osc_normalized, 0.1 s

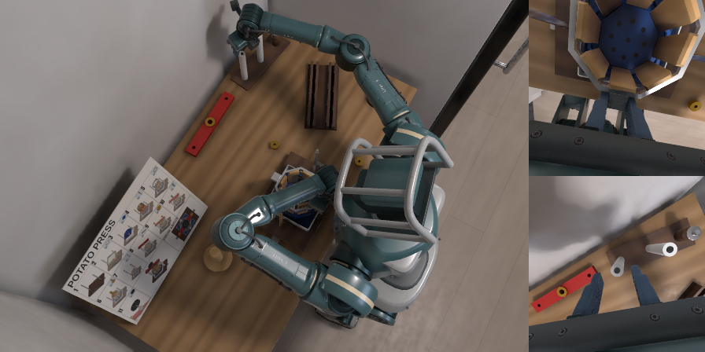R 661 -329 196, 25 -6 -97, -32 -95 -2, 42. L 205 -16 131, 1 0 -100, -2 -100 0, 25. Base. Camera 97 436 1607, 19 -28 -94, -87 -50 -3

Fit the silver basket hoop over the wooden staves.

[0.000, 0.000, 0.000, 0.000, 0.000, 0.000, 0.24, 0.000, 0.000, 0.000, 0.003, 0.001, 0.001, 0.34, 0.000, 0.000, 0.000]
